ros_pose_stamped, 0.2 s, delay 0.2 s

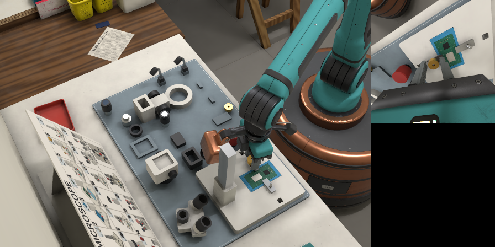R 654 222 54, 0 0 -100, 26 97 0, 33. Camera 1164 743 1183, -30 -51 -80, -85 53 -2
pose: {position: {x: 0.6536, y: 0.2216, z: 0.0544}, orientation: {x: -0.131, y: -0.991, z: 0.002, w: 0.002}}
gripper: {position: 0.0328}

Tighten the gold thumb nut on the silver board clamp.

pose: {position: {x: 0.6545, y: 0.2221, z: 0.0546}, orientation: {x: -0.132, y: -0.991, z: -0.001, w: 0.000}}
gripper: {position: 0.0000}
